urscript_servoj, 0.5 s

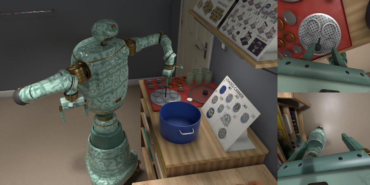R joints 112 108 -81 140 -128 140 -171, 229 -419 277, 1 0 -100, -48 -88 0, 110. L joints 95 81 -97 132 117 -103 91, 335 340 154, -1 0 -100, 14 -99 -1, 52. Torso joints 357. Base. Camera 1132 -1045 1100, -51 66 -54, 80 60 -1
servoj([1.9562, 1.8856, -1.4087, 2.4440, -2.2407, 2.4507, -2.9886]) # right
rq_move(0) # right
servoj([1.6660, 1.4110, -1.6905, 2.3067, 2.0431, -1.7901, 1.5952]) # left
rq_move(134) # left
set_torso([0.357])
set_base([0.000, 0.000, 0.0000])

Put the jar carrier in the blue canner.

servoj([1.9557, 1.8850, -1.4096, 2.4428, -2.2410, 2.4497, -2.9888]) # right
servoj([1.6448, 1.4975, -1.6936, 2.3520, 2.0130, -1.7732, 1.5481]) # left
set_base([0.000, 0.000, -0.0004])
